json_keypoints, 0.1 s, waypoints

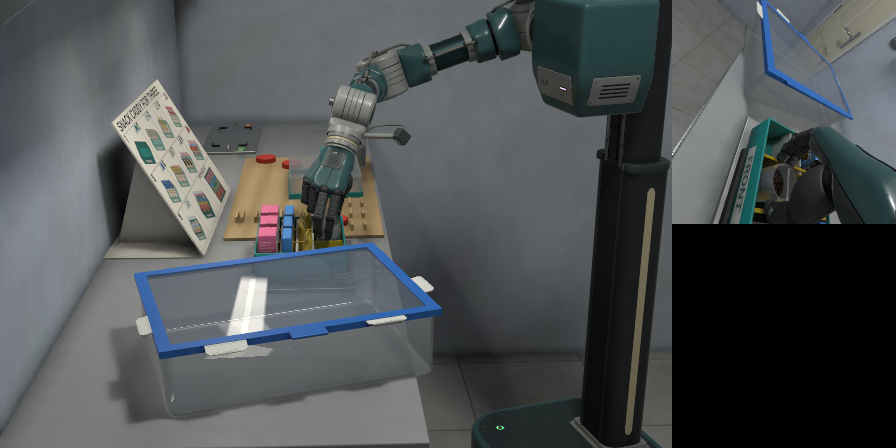R 599 114 82, 15 -10 -98, 53 85 -1, 48, tips 15 15 125, 24 78 125, 6 78 125, -10 40 65, -22 39 59. Base. Camera 1013 1654 644, -25 -91 -33, -96 27 -2
{"arm": {"points": [581.1, 126.5, 199.6, 580.9, 85.9, 81.8, 616.9, 143.0, 81.4], "thumb": [15.4, 15.2, 124.7], "index": [24.2, 77.8, 125.4], "middle": [6.1, 77.8, 125.2], "ring": [-10.2, 40.2, 65.3], "little": [-21.7, 38.9, 59.1]}, "base": [0.0, 0.0, 0.000]}

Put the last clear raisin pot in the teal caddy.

{"arm": {"points": [581.8, 125.4, 212.4, 577.7, 80.9, 94.2, 619.9, 147.4, 94.0], "thumb": [15.4, 7.2, 124.7], "index": [23.2, 85.8, 125.4], "middle": [6.1, 85.6, 125.2], "ring": [-10.4, 40.3, 65.4], "little": [-21.1, 39.5, 58.6]}, "base": [0.0, -0.4, 0.000]}
